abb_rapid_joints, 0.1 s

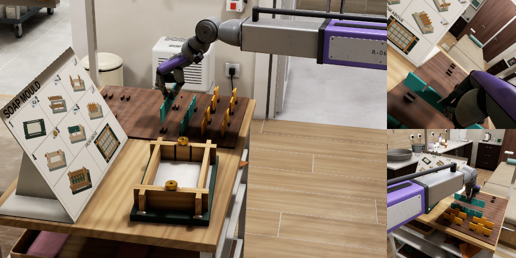R joints 29 88 188 8 -51 -14, 746 -344 91, 0 0 -100, 95 -31 0, 1, tips 16 41 121, 22 57 121, 4 57 121, -8 31 78, -18 32 70. Torso joints 699. Base. Camera 880 1364 851, -11 -89 -45, -99 11 1
MoveAbsJ [28.9,87.7,187.5,8.4,-51.3,-14.1], vmax, fine, tool0;
g_MoveTo 0.5;
Set_thumb [15.9,41.3,121.1];
Set_index [21.9,56.5,121.5];
Set_middle [3.8,57.0,121.3];
Set_ring [-8.4,31.1,78.4];
Set_little [-18.3,32.1,70.4];
Set_torso [698.7];
Set_base [0.0,0.0,0.0];

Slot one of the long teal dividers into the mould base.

MoveAbsJ [25.6,91.4,171.2,6.0,-54.6,-10.1], vmax, fine, tool0;
g_MoveTo 0.0;
Set_thumb [17.0,48.1,118.4];
Set_index [21.4,52.3,120.3];
Set_middle [3.9,54.7,120.4];
Set_ring [-9.3,31.0,78.1];
Set_little [-18.1,32.2,71.0];
